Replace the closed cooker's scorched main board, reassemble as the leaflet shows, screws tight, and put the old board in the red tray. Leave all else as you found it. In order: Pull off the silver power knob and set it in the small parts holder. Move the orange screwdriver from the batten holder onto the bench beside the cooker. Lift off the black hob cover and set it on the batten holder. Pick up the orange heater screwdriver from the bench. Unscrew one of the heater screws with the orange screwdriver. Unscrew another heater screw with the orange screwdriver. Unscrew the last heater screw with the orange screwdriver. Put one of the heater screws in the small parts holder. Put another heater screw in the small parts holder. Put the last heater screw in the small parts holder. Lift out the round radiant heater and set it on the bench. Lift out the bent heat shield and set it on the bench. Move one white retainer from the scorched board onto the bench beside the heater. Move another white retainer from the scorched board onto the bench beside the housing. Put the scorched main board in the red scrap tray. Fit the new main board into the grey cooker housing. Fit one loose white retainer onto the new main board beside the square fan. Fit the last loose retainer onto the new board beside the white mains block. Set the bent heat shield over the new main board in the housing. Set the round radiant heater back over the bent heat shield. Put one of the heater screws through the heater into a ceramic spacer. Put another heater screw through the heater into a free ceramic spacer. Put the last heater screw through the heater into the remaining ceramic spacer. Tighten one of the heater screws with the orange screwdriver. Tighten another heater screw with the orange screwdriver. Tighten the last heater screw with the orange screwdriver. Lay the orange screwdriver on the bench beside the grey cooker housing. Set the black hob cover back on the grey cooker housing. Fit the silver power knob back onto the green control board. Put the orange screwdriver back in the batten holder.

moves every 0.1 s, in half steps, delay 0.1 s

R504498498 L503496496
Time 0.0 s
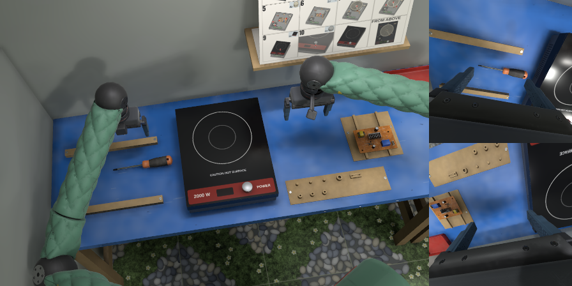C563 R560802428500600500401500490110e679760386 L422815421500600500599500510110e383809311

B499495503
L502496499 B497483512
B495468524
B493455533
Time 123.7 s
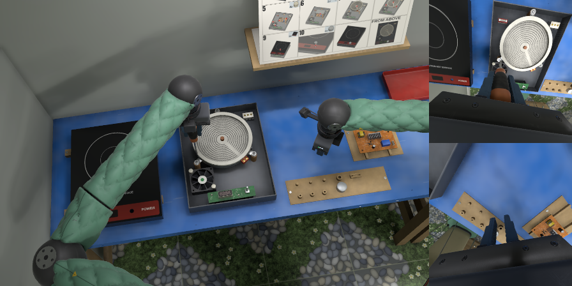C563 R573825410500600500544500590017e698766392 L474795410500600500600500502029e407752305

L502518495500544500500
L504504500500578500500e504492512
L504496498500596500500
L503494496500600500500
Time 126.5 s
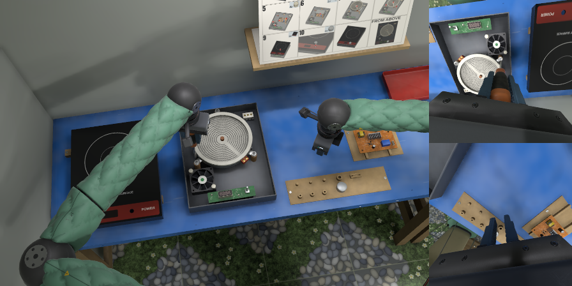C563 R573825410500600500544500590017e698766392 L474799408500600499402500519029e404744302

hold
hold
L502512499
L502526499
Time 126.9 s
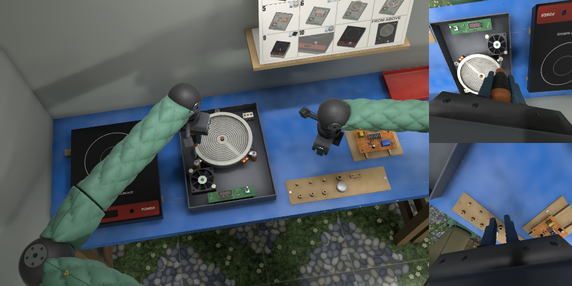C563 R574825410500600500544500590017e698766392 L475799408500600499402500519029e404743302

L502526499
L502514499
L501508497
L503506496501498502500
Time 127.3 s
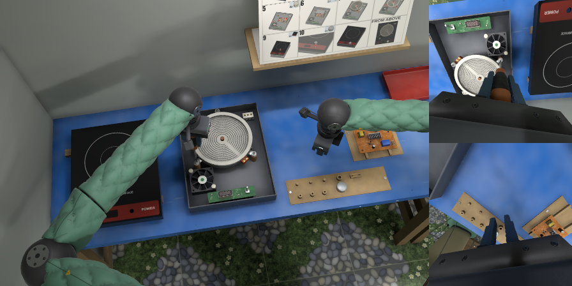C563 R573825410500600500544500590017e698766392 L474804408500600499402500519029e404745302

L504504498500484500500
L504504498500462500500
L502504499500432500500
L504504498500404500500e507514510
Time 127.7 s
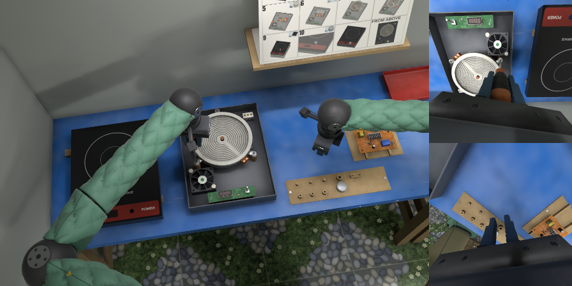C563 R574825410500600500544500590017e698766392 L474804408500600500400500506029e404746302

L504504498500390500500
L504504498500388500500
L502502499500386500500
L502502499500384500500e509518509
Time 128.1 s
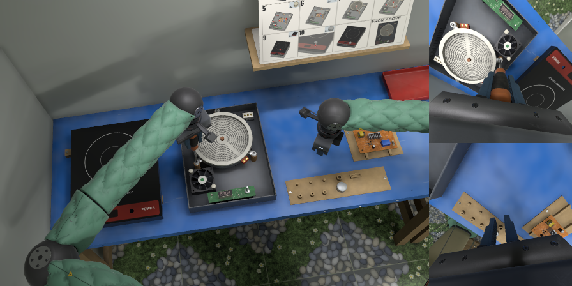C563 R574825410500600500544500590017e698766392 L475804408500600500422500438029e405748302

L502502499502386499500
L502502499500386500500
L502502499500388500500e510520511
L502502499500388500500
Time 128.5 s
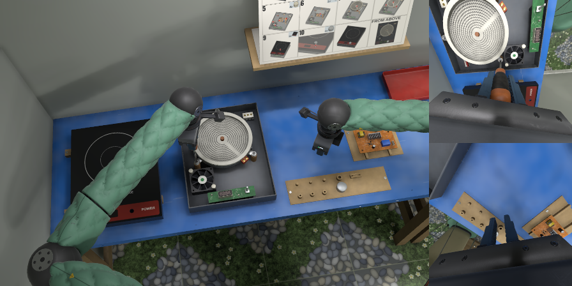C563 R574825410500600500544500590017e698766392 L475804408500600500493500400029e405751302

L502502499502386499500
L502502499502386499500e507518505
L500502500500388500500
L500504500500388500500
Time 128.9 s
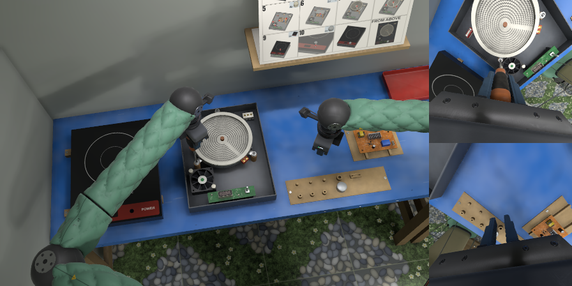C563 R574825410500600500544500590017e698766392 L475804408500600500568500427029e406754302

L501502497502388499500
L501502497502386499500e509522504
L501502497502384499500
L501504497500386500500
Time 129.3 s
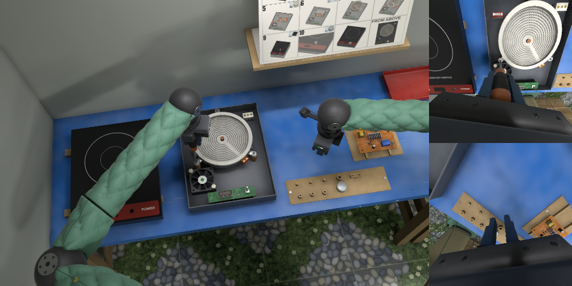C563 R574825410500600500544500590017e698766392 L474804409500600500600500498029e407757301

L501502497500386500500e510524506
L501502497500388500500
L501502497500386500500
L502502495503386501500e512524505
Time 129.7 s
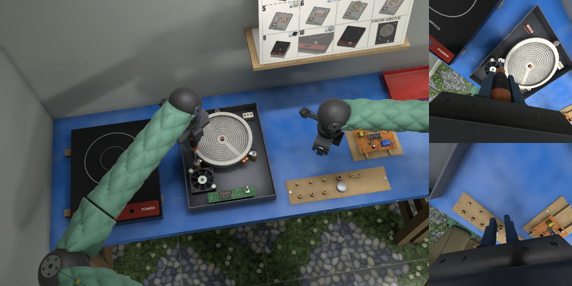C563 R574825410500600500544500590017e698766392 L474804408500600500569500572029e408761301

L502502495503386501500
L502502495502396499500
L501502497500432500500
L502504499500474500500
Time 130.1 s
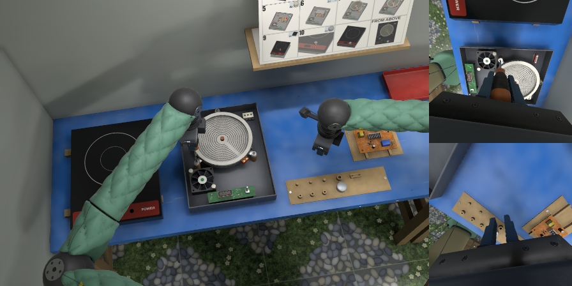C563 R574825410500600500544500590017e698766392 L474804408500600500496500600029e409765301

hold
hold
L501494497
L501488497500502500500
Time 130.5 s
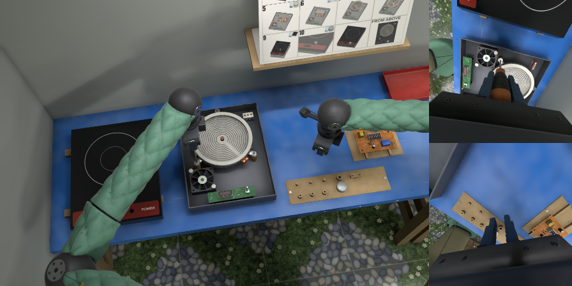C563 R574825410500600500544500590017e698766392 L474804408500600500485500599029e409766301

L502486499500516500500e501488511
L504490498500538500500e501488511
L502492499500570500500e501488511
L502496499500598500500e501488511
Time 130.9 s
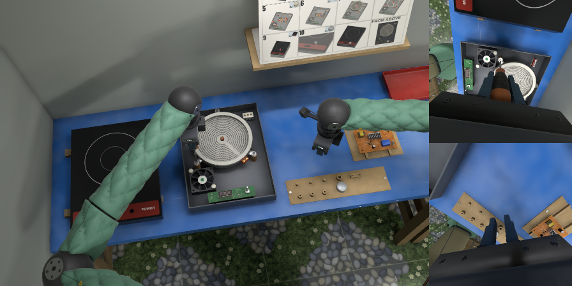C563 R573825410500600500544500590017e698766392 L474803408500600500498500600029e409764301

L502496499500610500500
L502496499500612500500
L502496499500612500500
L504496500500614500500e503486514
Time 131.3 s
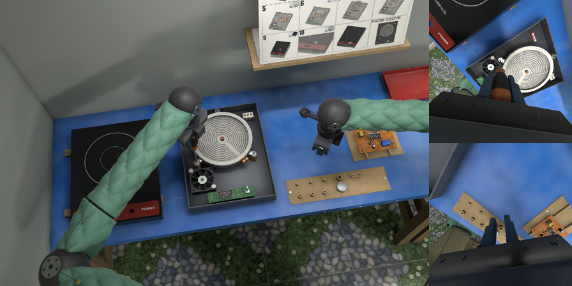C563 R574825410500600500544500590017e698766392 L474803408500600500567500574029e408760301

L504496500500614500500
L504496500500612500500
L504496498500614500500e502486513
L504496498500614500500
